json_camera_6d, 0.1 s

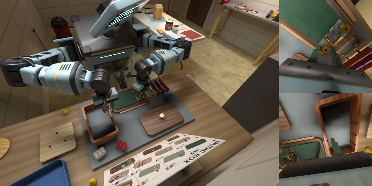R -163 82 661, -4 64 77, -88 34 -33, 36. L 11 12 795, -3 65 76, 60 -59 54, 37. Base. Camera 681, 3 -65 -76
{"right": {"position": [-0.163, 0.082, 0.661], "rotation": [0.469, 0.691, -0.550, -0.882, 0.338, -0.328], "gripper": 0.036}, "left": {"position": [0.011, 0.012, 0.795], "rotation": [-0.800, -0.470, 0.372, 0.599, -0.594, 0.537], "gripper": 0.037}, "base": [0.000, 0.000, 0.000]}

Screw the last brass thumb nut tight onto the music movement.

{"right": {"position": [-0.163, 0.082, 0.661], "rotation": [0.469, 0.691, -0.550, -0.882, 0.338, -0.328], "gripper": 0.036}, "left": {"position": [0.011, 0.011, 0.794], "rotation": [-0.987, -0.141, 0.082, 0.160, -0.745, 0.647], "gripper": 0.037}, "base": [0.000, 0.000, 0.000]}
